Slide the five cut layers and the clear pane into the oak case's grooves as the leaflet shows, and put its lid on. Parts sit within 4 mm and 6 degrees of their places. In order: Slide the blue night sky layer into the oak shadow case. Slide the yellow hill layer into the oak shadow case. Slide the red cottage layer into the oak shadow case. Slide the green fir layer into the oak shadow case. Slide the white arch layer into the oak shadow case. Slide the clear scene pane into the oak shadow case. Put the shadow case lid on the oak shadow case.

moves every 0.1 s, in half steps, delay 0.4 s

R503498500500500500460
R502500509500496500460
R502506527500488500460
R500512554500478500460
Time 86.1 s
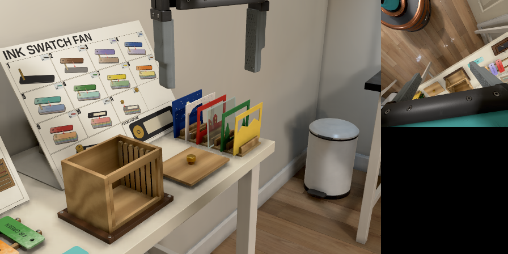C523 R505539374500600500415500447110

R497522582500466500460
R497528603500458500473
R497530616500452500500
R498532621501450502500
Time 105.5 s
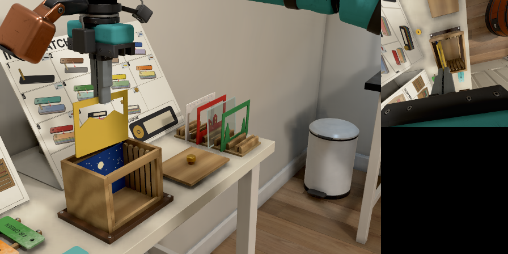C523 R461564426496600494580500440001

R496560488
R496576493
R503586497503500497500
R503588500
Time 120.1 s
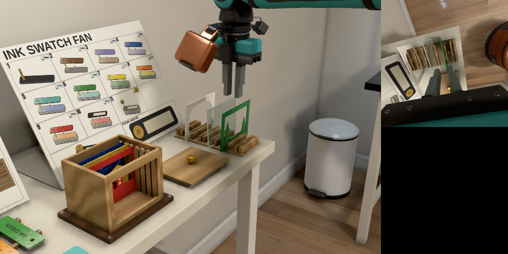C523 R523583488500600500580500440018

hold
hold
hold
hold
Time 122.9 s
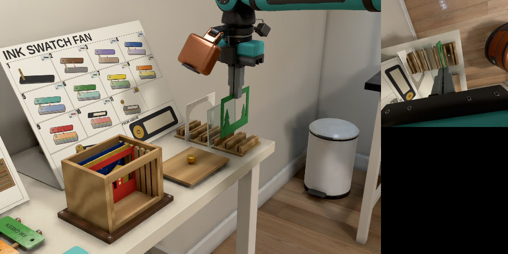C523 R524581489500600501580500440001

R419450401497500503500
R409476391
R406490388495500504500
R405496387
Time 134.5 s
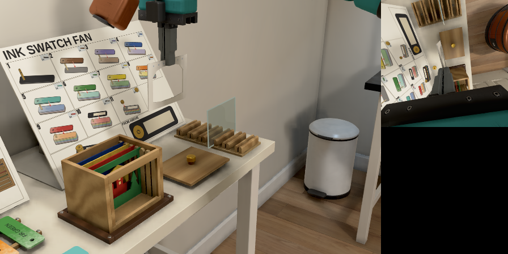C523 R486558461498600498580500440001

R451504370
R456512383
R469520412497498503500
R480528441
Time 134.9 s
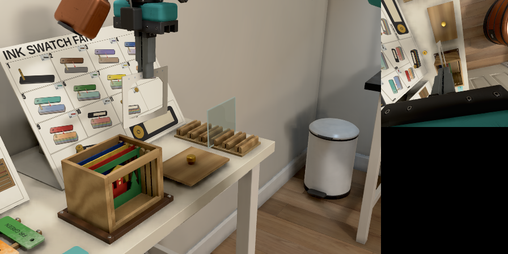C523 R477558439497600496580500440001

R492522471
R497512487
hold
hold
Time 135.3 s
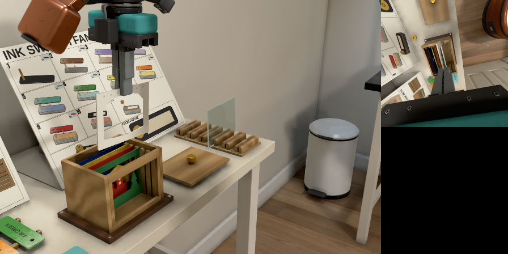C523 R470560422496600495580500440001

hold
hold
hold
hold
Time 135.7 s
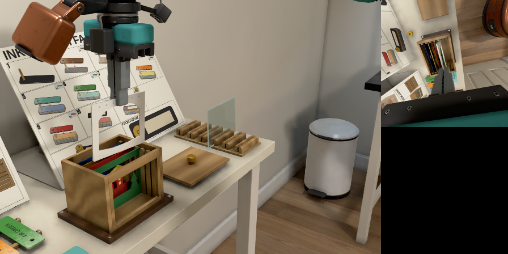C523 R469563419495600494580500441001

hold
R506496501
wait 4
R502504499
R500510497502502499500
R503516500
R504518502
R507518502
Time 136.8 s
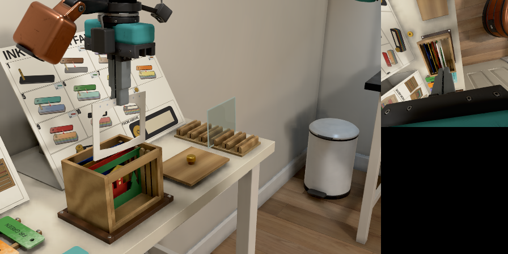C523 R469563420495600494580500441001

R504520499502500499500
R499528493509500495500
R494540489514500491500
R494560489514500491500
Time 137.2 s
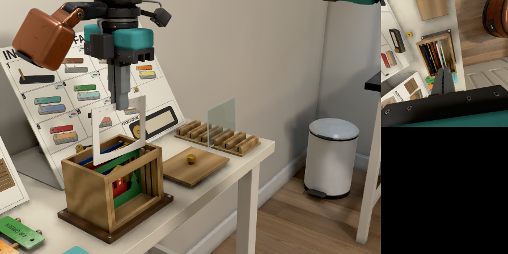C523 R469565420496600495580500440001

R498576494
R502586496
R504588499
R504574499
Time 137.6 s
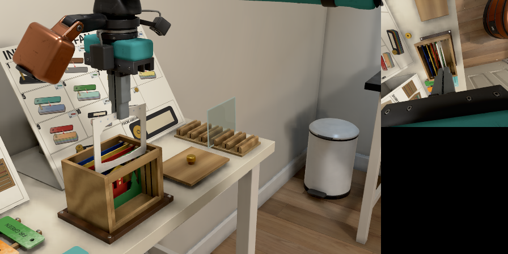C523 R469570419498600498580500440001

R504558499
R504538499
R502522499
R502510499
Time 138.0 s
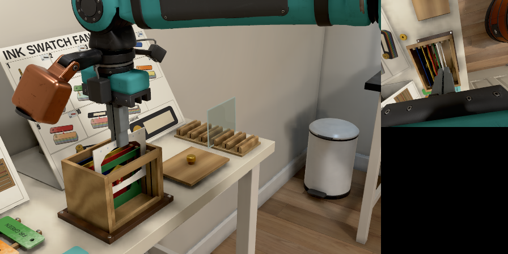C523 R468582418500600501580500440001

hold
hold
hold
R503498500500500500510
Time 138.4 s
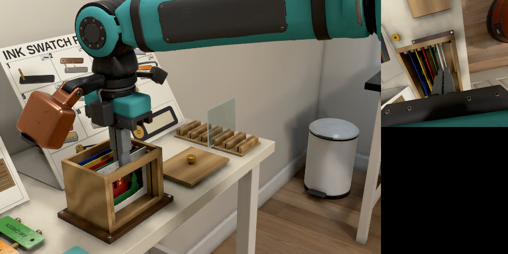C523 R469591418500600501580501440001

R503498500500500500506
R503494500
R503480500
R503460500
